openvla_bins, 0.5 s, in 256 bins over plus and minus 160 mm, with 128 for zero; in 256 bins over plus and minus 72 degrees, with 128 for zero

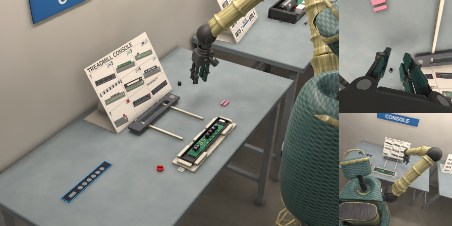R 132 -164 2079, -10 71 70, -87 28 -40, 34. Base. Camera 1171, 0 -82 -57

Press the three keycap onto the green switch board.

125 95 195 128 180 164 76 128 128 128
